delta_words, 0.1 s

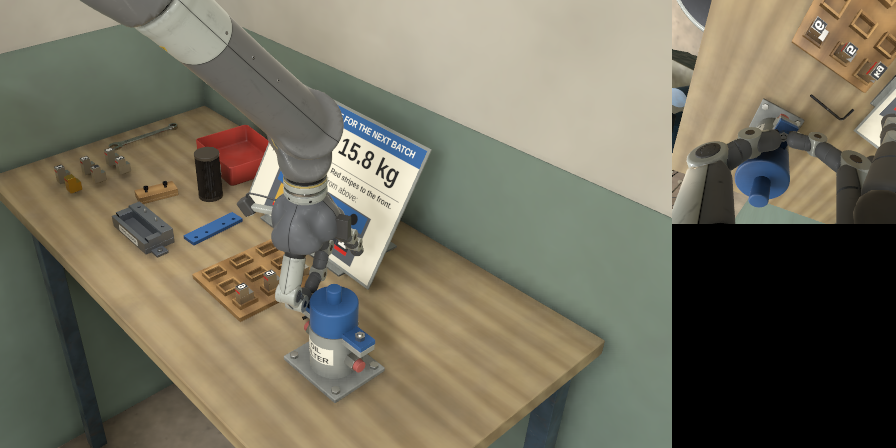R -41 716 877, 0 100 0, 38 0 92, 6, tips 0 -16 158, 30 123 158, 0 13 161, -30 123 158. Base. Camera 818, 0 56 83, 100 0 0

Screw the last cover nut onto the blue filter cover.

R right 1 down 1 cw 16 close 6t500502498i500499501m500495497r500499501 B500500500
